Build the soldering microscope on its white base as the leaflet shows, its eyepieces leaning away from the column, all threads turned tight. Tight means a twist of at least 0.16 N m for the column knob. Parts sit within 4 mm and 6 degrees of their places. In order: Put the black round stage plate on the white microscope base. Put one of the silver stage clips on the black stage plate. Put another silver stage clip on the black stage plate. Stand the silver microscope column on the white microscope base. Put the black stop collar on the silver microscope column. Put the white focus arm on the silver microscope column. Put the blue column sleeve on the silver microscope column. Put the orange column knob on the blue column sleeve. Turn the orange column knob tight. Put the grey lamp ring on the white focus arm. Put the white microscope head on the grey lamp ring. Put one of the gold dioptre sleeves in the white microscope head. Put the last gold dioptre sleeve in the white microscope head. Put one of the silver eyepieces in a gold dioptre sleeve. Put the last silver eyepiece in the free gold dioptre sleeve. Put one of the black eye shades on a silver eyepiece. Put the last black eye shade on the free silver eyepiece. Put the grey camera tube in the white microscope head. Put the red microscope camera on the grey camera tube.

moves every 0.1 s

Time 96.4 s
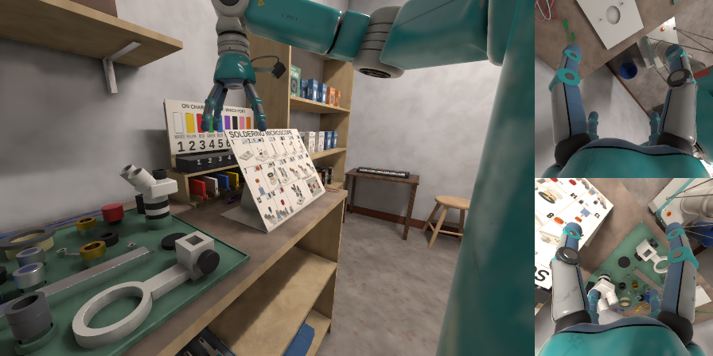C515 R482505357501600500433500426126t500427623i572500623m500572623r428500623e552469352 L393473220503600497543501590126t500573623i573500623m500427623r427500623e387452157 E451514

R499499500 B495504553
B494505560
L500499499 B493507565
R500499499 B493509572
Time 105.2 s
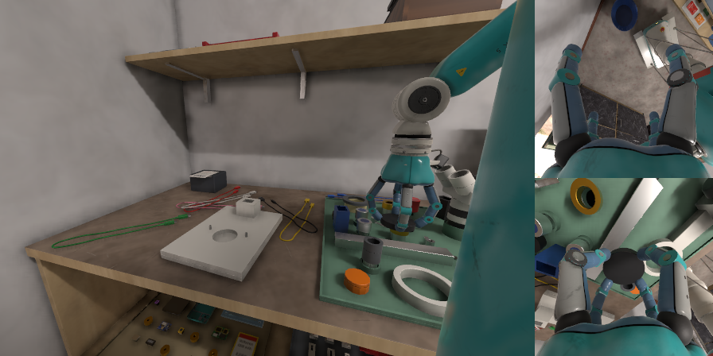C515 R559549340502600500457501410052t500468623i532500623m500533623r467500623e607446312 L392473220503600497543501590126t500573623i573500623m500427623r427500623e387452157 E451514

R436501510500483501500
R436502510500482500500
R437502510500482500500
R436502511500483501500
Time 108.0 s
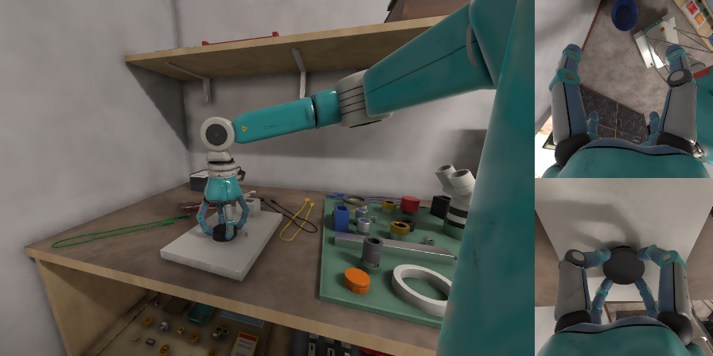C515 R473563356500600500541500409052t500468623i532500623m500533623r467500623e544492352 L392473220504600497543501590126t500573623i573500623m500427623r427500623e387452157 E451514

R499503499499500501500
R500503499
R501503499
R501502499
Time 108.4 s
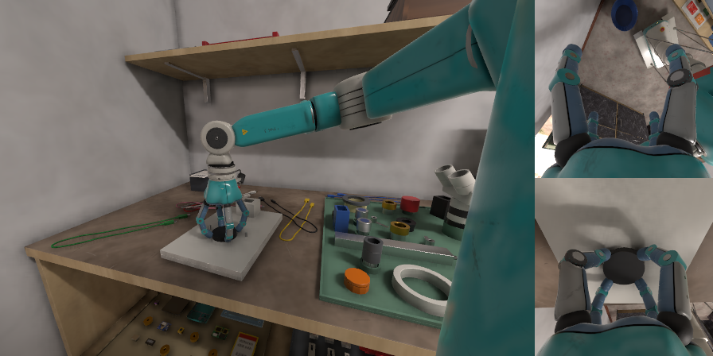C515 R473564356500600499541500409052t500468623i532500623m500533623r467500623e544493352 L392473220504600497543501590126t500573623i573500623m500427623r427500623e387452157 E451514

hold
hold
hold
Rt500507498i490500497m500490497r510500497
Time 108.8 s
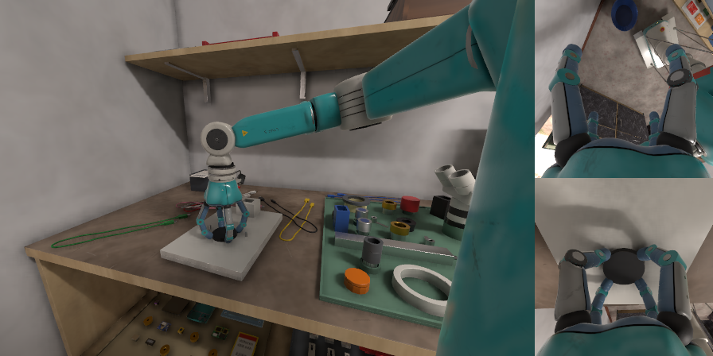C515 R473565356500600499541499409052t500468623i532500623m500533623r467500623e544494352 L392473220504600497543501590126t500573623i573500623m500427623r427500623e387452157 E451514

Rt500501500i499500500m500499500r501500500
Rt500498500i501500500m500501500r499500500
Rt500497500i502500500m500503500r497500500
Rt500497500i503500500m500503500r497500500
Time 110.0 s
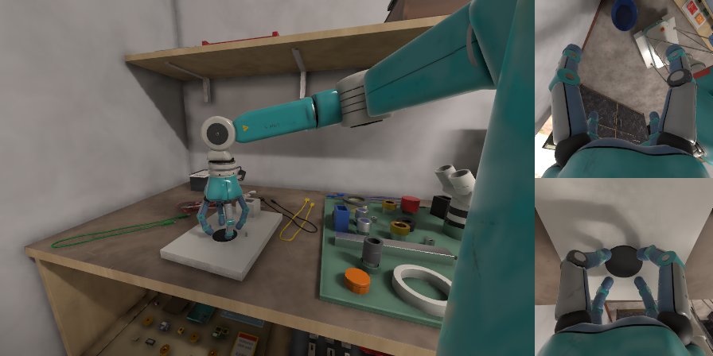C515 R474561356500600499542499409046t500470623i530500624m500530624r470500624e544492352 L392473220504600497543501590126t500573623i573500623m500427623r427500623e387452157 E451514

R522484504500496500500t500512500i488500500m500488500r512500500
R535486507500493500500t500506498i491500497m500491497r509500497
R548486510500490500500t500502500i497500500m500497500r503500500e542479499
R555486512500488500500t500501500i497500499m500497499r503500499
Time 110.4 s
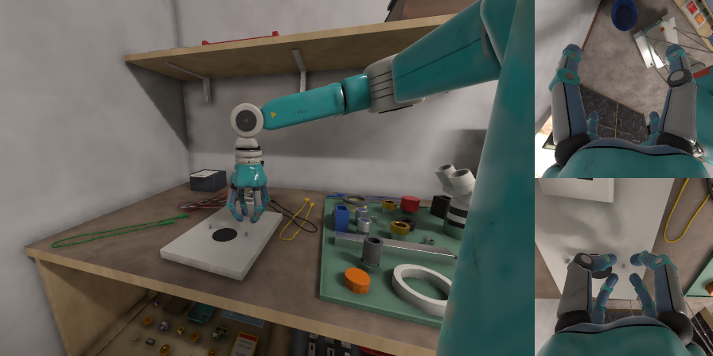C515 R491555360500600500552500415030t500477622i521500623m500521623r479500623e558485352 L392473220504600497543501590126t500573623i573500623m500427623r427500623e387452157 E451514

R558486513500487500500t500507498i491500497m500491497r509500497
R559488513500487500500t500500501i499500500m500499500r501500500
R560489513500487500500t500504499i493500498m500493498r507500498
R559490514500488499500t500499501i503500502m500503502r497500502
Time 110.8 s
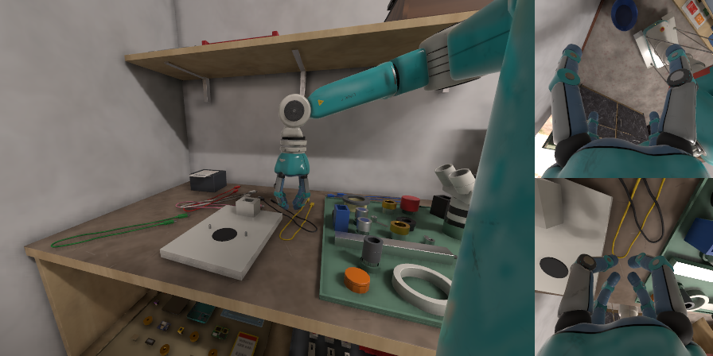C515 R516550366500600500568500426021t500481622i516500621m500516621r484500621e580475346 L392473220504600497543501590126t500573623i573500623m500427623r427500623e387452157 E451514

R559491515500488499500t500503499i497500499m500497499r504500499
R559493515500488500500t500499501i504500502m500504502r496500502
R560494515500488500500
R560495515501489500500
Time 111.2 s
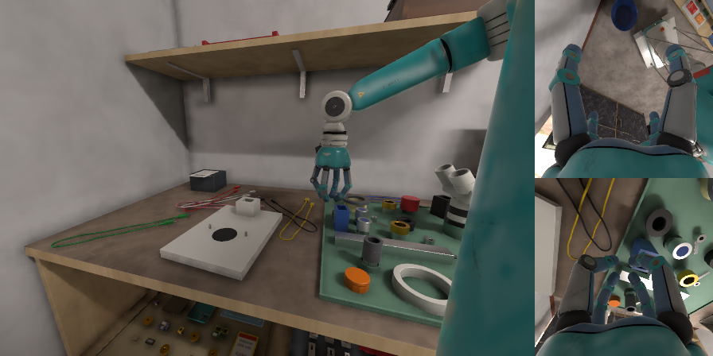C515 R542548372500600500580500439024t500481623i518500623m500518623r482500623e594465336 L392473220504600497543501590126t500573623i573500623m500427623r427500623e387452157 E451514

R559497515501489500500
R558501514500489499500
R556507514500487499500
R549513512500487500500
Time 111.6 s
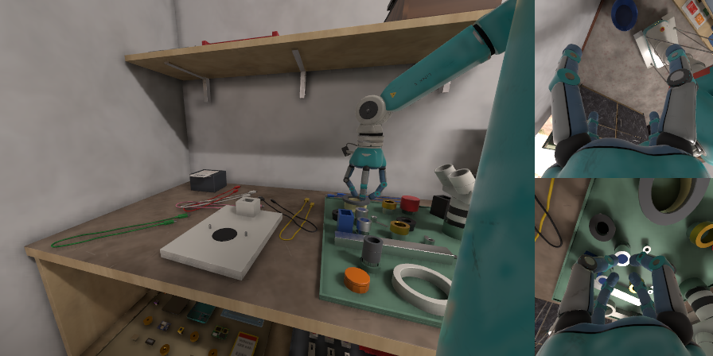C515 R567550378501600500589499454025t500481623i519500623m500519623r481500623e601458328 L392473220504600497543501590126t500573623i573500623m500427623r427500623e387452157 E451514

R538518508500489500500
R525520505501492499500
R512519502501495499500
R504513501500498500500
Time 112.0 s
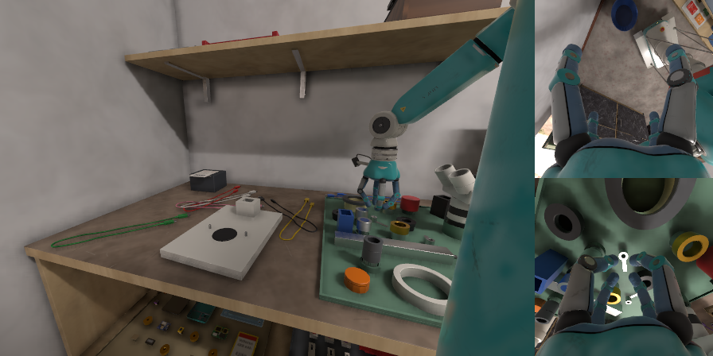C515 R576558380501600500593499464025t500481623i519500623m500519623r481500623e601459329 L392473220504600497543501590126t500573623i573500623m500427623r427500623e387452157 E451514

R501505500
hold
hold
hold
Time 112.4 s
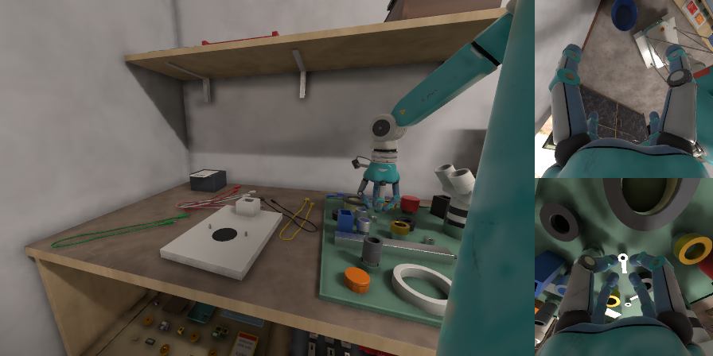C515 R576559380501600500593499464025t500481623i519500623m500519623r481500623e600460329 L392473220504600497543501590126t500573623i573500623m500427623r427500623e387452157 E451514

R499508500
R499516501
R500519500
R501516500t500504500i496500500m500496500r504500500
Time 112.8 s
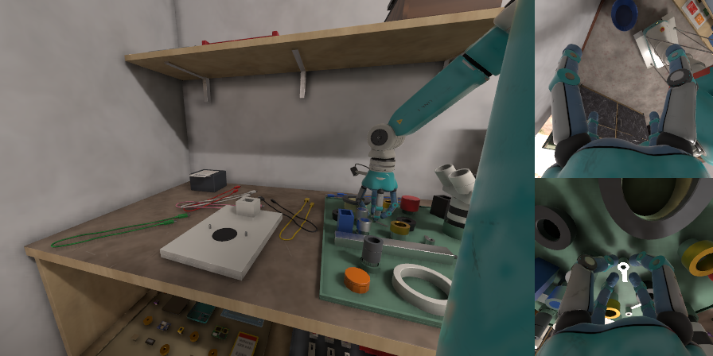C515 R576566380501600500593499464025t500481623i519500623m500519623r481500623e599463332 L392473220504600497543501590126t500573623i573500623m500427623r427500623e387452157 E451514

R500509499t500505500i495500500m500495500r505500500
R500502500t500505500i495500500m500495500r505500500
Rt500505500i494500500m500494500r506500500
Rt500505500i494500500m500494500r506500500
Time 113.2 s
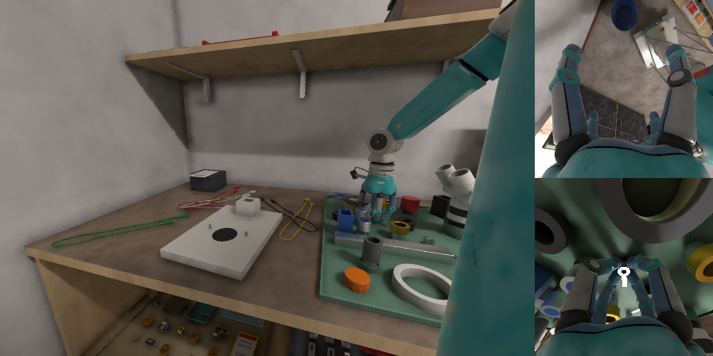C515 R576567381501600500593499464014t500487623i514500624m500514624r486500624e599465333 L392473220504600497543501590126t500573623i573500623m500427623r427500623e387452157 E451514

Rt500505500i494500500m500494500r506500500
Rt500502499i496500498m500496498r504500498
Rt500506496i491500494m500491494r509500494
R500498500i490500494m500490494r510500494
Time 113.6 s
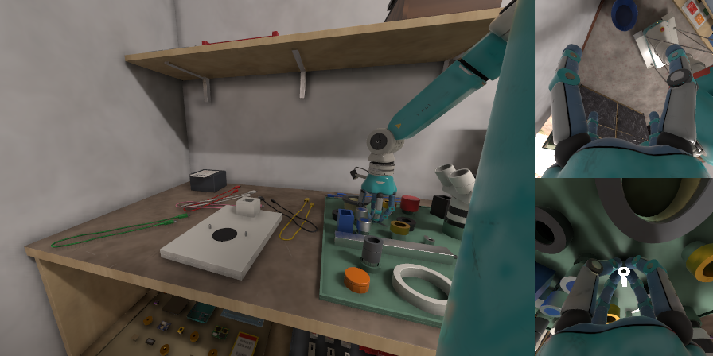C515 R576567381501600500593499464012t500488623i512500623m500512623r487500623e599465333 L392473220504600497543501590126t500573623i573500623m500427623r427500623e387452157 E451514

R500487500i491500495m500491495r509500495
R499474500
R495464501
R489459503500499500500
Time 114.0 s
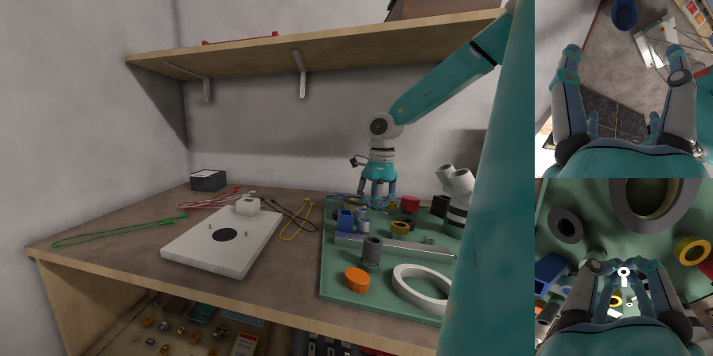C515 R574556381501600501593499464011t500488623i512500623m500512623r488500623e600460330 L392473220504600497543501590126t500573623i573500623m500427623r427500623e387452157 E451514

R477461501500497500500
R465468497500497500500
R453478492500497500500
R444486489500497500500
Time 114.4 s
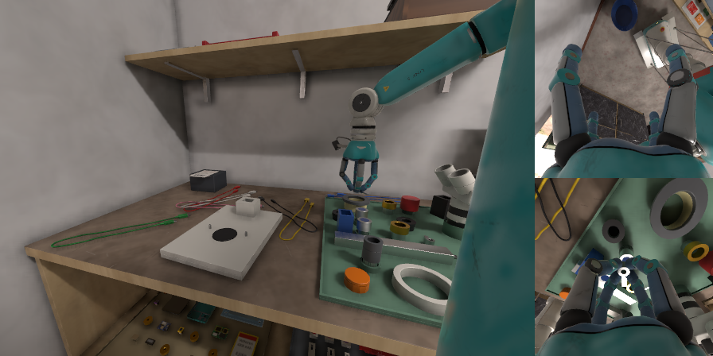C515 R557544379501600501595499468011t500488623i512500623m500512623r488500623e600458329 L392473220503600497543501590126t500573623i573500623m500427623r427500623e387452157 E451514

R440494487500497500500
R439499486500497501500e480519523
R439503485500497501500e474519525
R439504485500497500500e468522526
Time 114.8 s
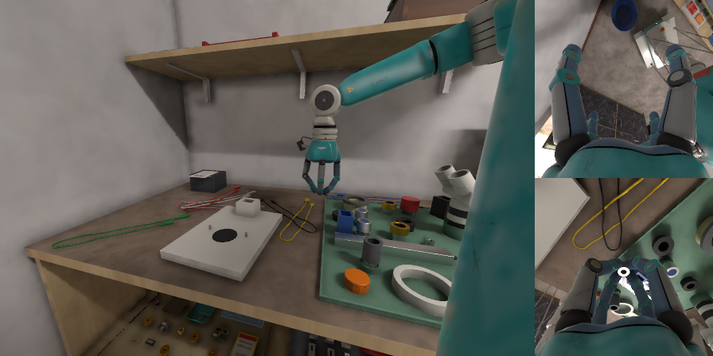C515 R533545374500600501596500472011t500488623i512500623m500512623r488500623e592466338 L392473220503600497543501590126t500573623i573500623m500427623r427500623e387452157 E451514

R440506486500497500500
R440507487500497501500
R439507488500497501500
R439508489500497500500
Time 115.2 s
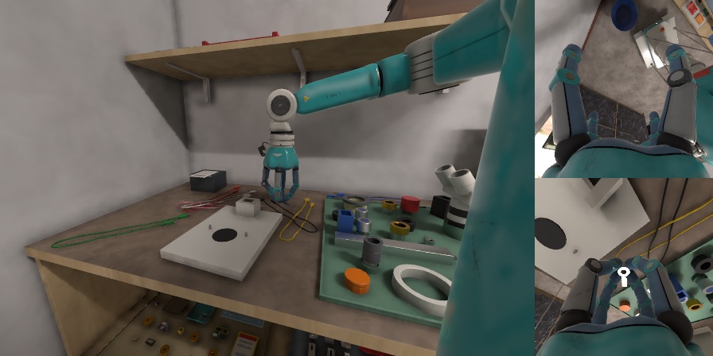C515 R503548368500600501597500477011t500488623i512500623m500512623r488500623e574477349 L392473220503600497543501590126t500573623i573500623m500427623r427500623e387452157 E451514

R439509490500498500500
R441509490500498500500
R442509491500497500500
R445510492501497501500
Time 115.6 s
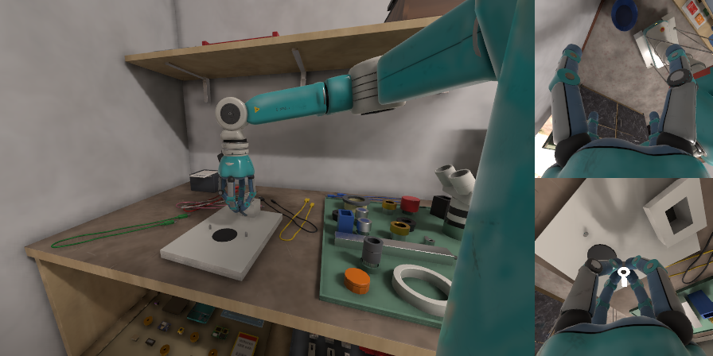C515 R480552365501600500598499480011t500488623i512500623m500512623r488500623e550486353 L392473220503600497543501590126t500573623i573500623m500427623r427500623e387452157 E451514

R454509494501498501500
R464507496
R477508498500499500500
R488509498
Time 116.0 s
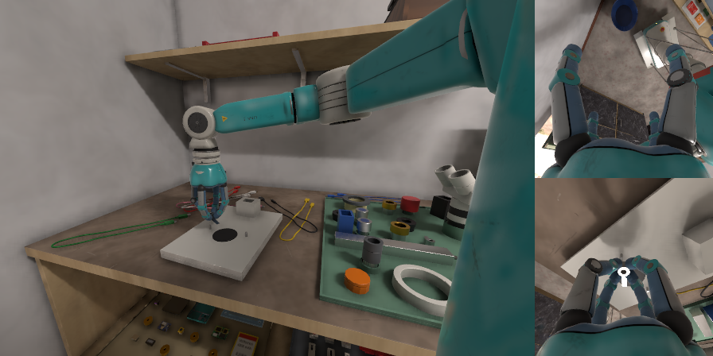C515 R464557363501600500598499482011t500488623i512500623m500512623r488500623e534491351 L392473220504600497543501590126t500573623i573500623m500427623r427500623e387452157 E451514

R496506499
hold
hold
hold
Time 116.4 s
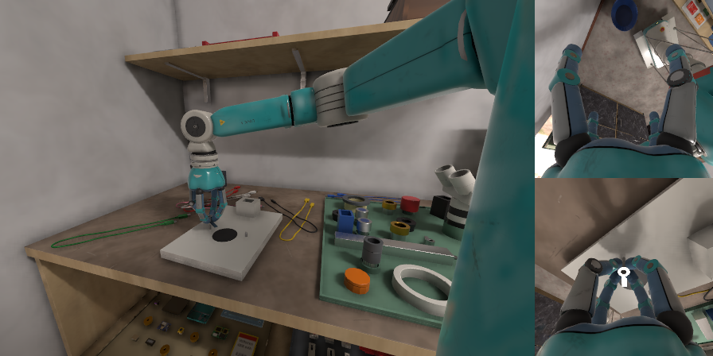C515 R463559363501600500598499482011t500488623i512500623m500512623r488500623e533492350 L392473220504600497543501590126t500573623i573500623m500427623r427500623e387452157 E451514

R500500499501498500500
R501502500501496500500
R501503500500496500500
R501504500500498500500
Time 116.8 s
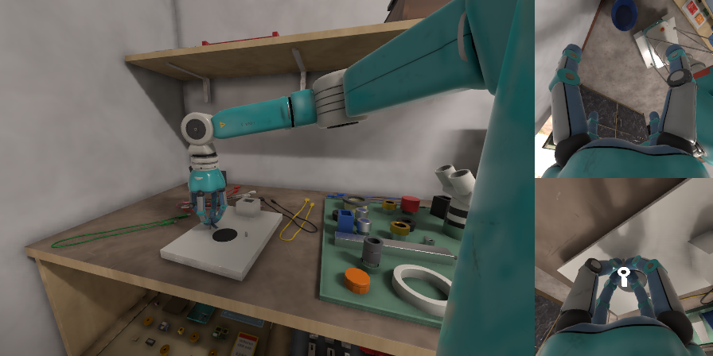C515 R463560363501600501599499487011t500488623i512500623m500512623r488500623e533493350 L392473220504600497543501590126t500573623i573500623m500427623r427500623e387452157 E451514

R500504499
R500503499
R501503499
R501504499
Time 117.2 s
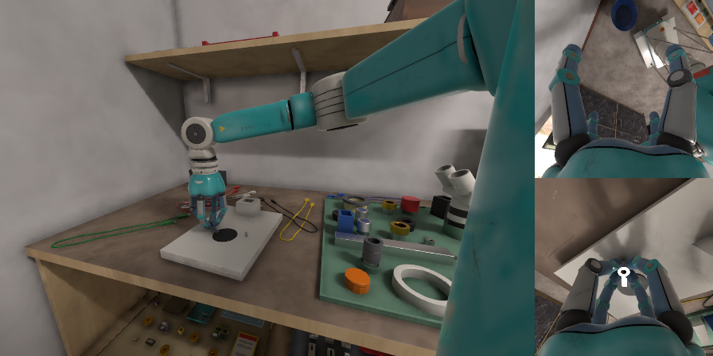C515 R463563363501600501599499487011t500488623i512500623m500512623r488500623e532494350 L392473220504600497543501590126t500573623i573500623m500427623r427500623e387452157 E451514

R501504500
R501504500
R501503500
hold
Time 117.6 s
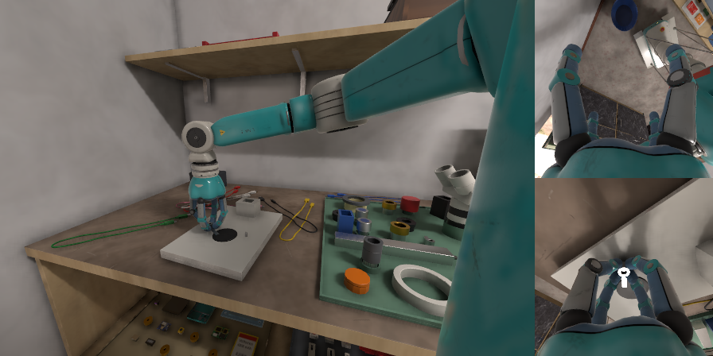C515 R463564363501600501599499487011t500488623i512500623m500512623r488500623e532495350 L392473220504600497543501590126t500573623i573500623m500427623r427500623e387452157 E451514

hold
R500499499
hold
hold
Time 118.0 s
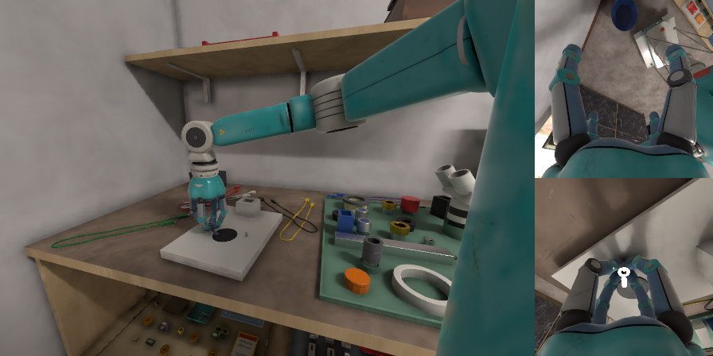C515 R463564363501600501599499487011t500488623i512500623m500512623r488500623e532495350 L392473220504600497543501590126t500573623i573500623m500427623r427500623e387452157 E451514

hold
R501499500
hold
R501499499t500503499i495499498m500495498r505499498
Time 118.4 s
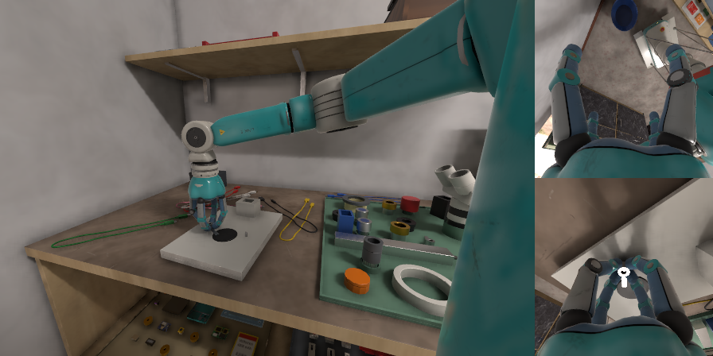C515 R463564363501600501599499487011t500488623i512500623m500512623r488500623e532495350 L392473220504600497543501590126t500573623i573500623m500427623r427500623e387452157 E451514

Rt500501500i499500500m500499500r501500500
Rt500499500i501500500m500501500r499500500
Rt500497500i503500500m500503500r497500500
Rt500496499i504500499m500504499r496500499
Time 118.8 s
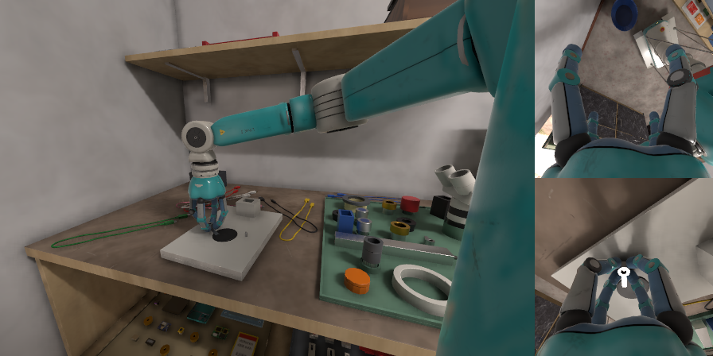C515 R463564363501600501599499487016t500485623i514500624m500514623r486500623e532495350 L392473220504600497543501590126t500573623i573500623m500427623r427500623e387452157 E451514

Rm500504500r496500500
Ri503500500
Rt500499500m500502500
Rr499500500
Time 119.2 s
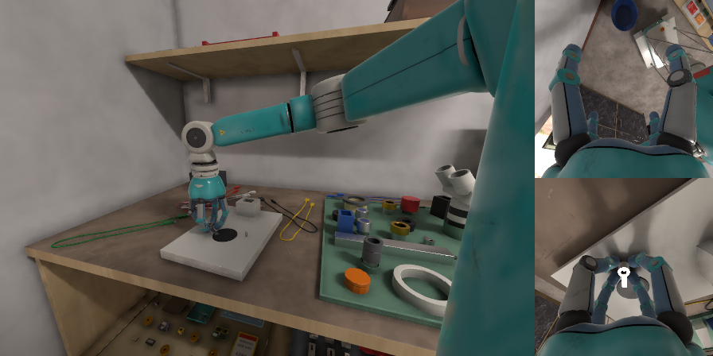C515 R463564363501600501599499487022t500483623i517500623m500518623r483500623e532495350 L392473220504600497543501590126t500573623i573500623m500427623r427500623e387452157 E451514

hold
Rt500499500
hold
hold
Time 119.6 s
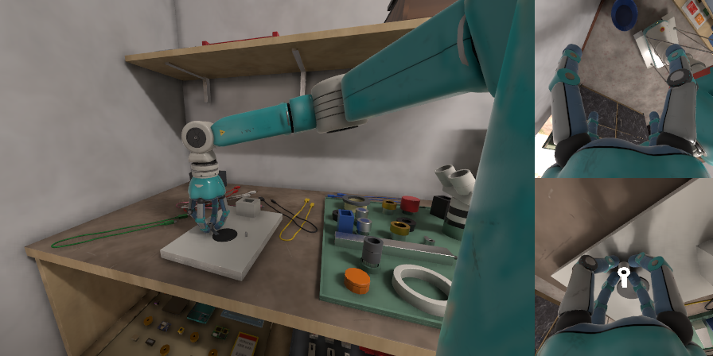C515 R463564363501600501599499487023t500482623i518500623m500518623r482500623e532495350 L392473220504600497543501590126t500573623i573500623m500427623r427500623e387452157 E451514

R502488499t500498500i502500500m500502500r498500500
R506478499500501499500
R518476497500505500500
R531480494500509500500
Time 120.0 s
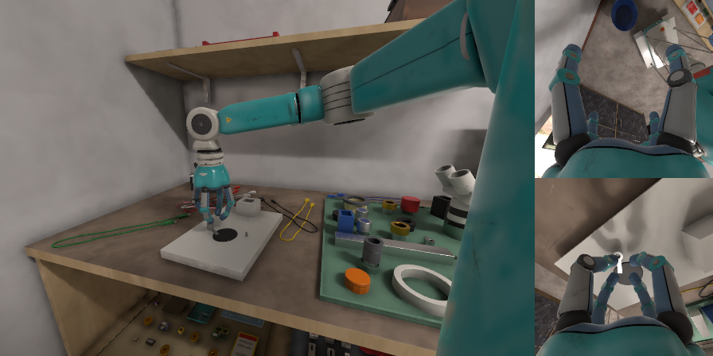C515 R468557362501600501598499482026t500480623i519500623m500520623r480500623e536491351 L392473220504600497543501590126t500573623i573500623m500427623r427500623e387452157 E451514

R547482493500513500500
R558482493500516500500
R564484493500517500500
R565487493499516500500
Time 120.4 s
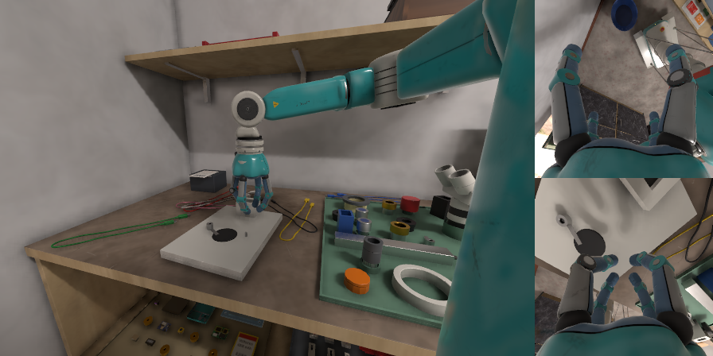C515 R493550359501600502592500460027t500480623i519500623m500520623r480500623e560484352 L392473220504600497543501590126t500573623i573500623m500427623r427500623e387452157 E451514

R565490493499515500500
R565491494499514500500
R565493495500513500500
R566494496500513500500
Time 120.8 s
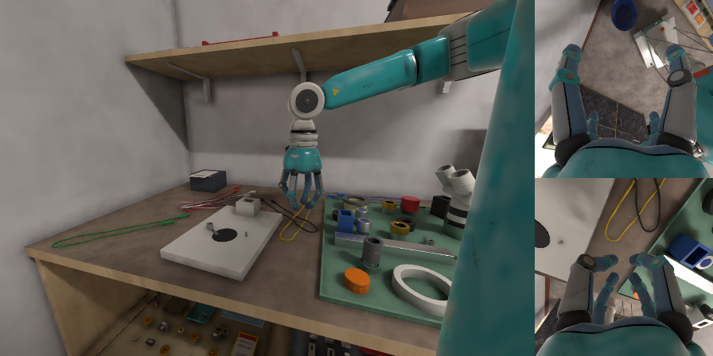C515 R521547357501600502581501442027t500480623i520500623m500520623r480500623e585472343 L392473220504600497543501590126t500573623i573500623m500427623r427500623e387452157 E451514

R566495495499514500500
R565495496499514500500
R565496496500513500500
R565497495500513500500e524467458
